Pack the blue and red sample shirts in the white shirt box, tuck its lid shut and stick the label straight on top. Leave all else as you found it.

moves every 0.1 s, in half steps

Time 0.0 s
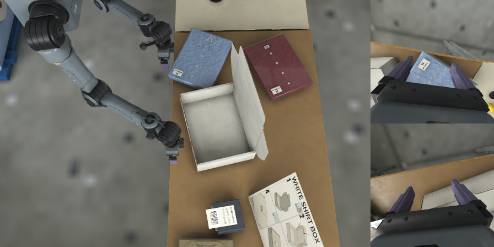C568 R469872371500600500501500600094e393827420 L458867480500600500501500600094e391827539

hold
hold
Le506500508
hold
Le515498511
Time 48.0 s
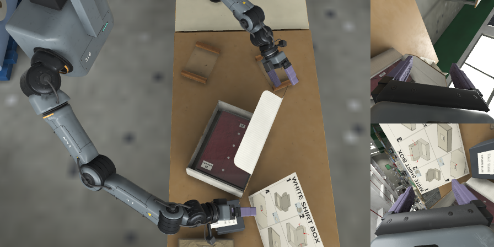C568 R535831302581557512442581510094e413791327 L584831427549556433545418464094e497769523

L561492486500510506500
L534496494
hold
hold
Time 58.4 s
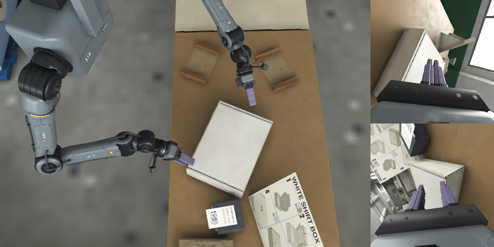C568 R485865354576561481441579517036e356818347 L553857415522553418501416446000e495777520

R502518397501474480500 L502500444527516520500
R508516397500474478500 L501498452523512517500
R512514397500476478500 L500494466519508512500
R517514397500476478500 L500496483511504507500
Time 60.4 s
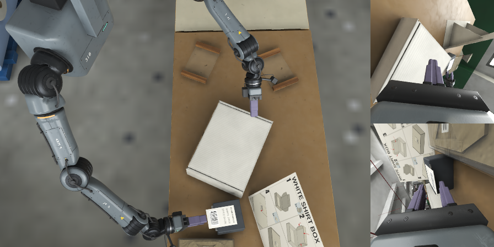C568 R501877302595526520475597496036e389807331 L553856404506569428505428431000e499771501

R533512507
R523510504 L500500500
R516504503
R509502501
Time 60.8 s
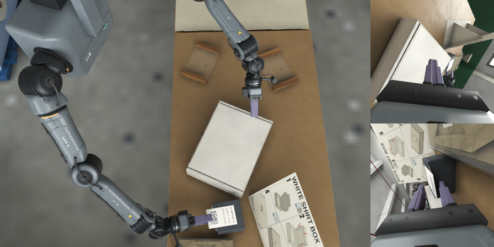C568 R505878303595526519475597496036e398806333 L553856404506569428505428431000e499771501

hold
hold
R500500500500500500464
hold
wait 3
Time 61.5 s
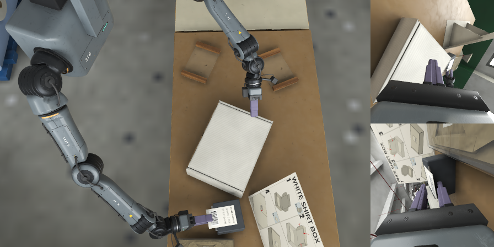C568 R506879303595526519475597496021e399806334 L553856404506569428505428431000e499771501

hold
hold
hold
hold
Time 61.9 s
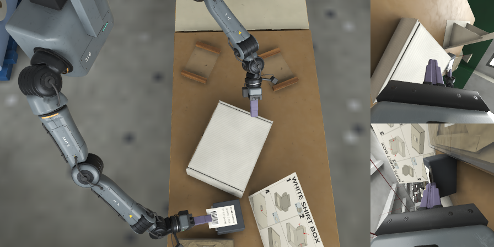C568 R506878303595525520475597496000e399806334 L553856404506569428505428431000e499771501

hold
R498498501
R497490499
R496478500
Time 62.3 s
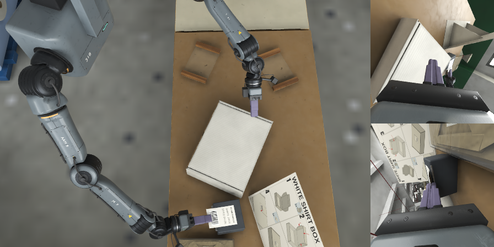C568 R506877303595525519475597496000e397806333 L553856404506569428505428431000e499771501

R493468498
R492452497
R491440499
R489432506500502500500
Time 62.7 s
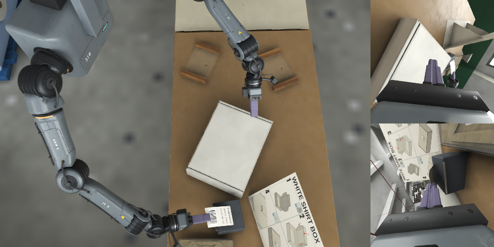C568 R504867303595526519474597496000e385805328 L553856404506569428505428431000e499771501

R493432515502504499500
R501446536502508499500
R509462558500512500500e453520518
R518478581500516500500
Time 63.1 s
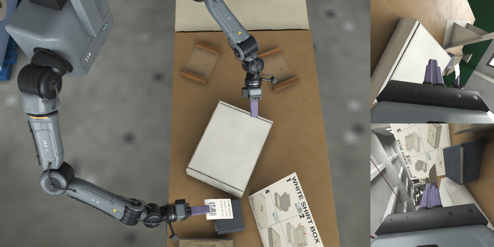C568 R504855310596526513474596497000e372806328 L553856404506569428505428431000e499771501

R523488594499518498500
R523490596499520498500
R523494596502522499500
R524496598502522499500
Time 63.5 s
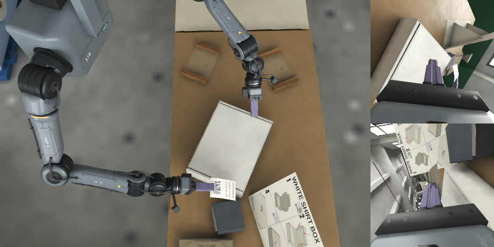C568 R509853328597526501474597501000e369815338 L553856404506569428505428431000e499771501

R525498600500520500500
R522500598500520500500
R522502597500522500500
R522506598500522500500
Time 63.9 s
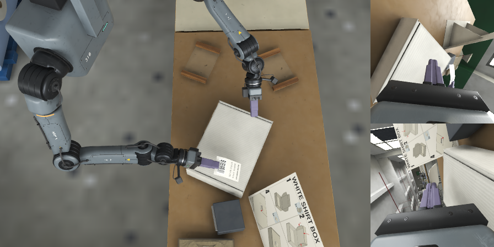C568 R514852353595526483474596506000e373825355 L553856404506569428505428431000e499771501

R524506598499520498500
R524506598499520498500
R521508595500520500500
R518506581500518500500
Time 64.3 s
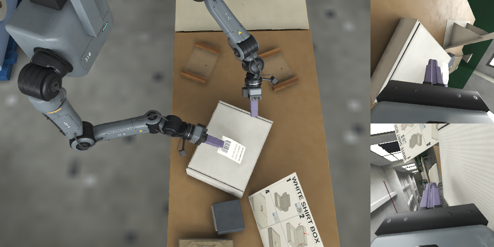C568 R520854374591526469476597510000e383830377 L553856404506569428505428431000e499771501

R514504561500514500500
R508502531
hold
hold
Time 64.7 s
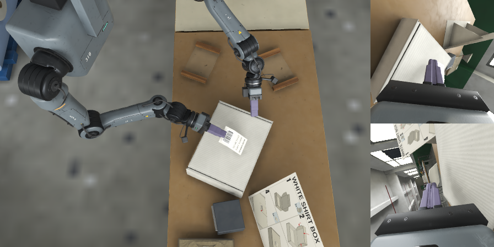C568 R522855382589526463477597511000e388830386 L553856404506569428505428431000e499771501

R500500500
hold
hold
hold
R501500502
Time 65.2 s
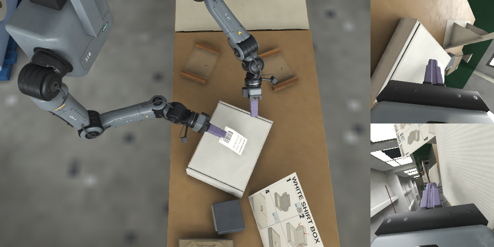C568 R522855382589526463477597511000e388830386 L553856404506569428505428431000e499771501

hold
hold
hold
R499514498 L492508484
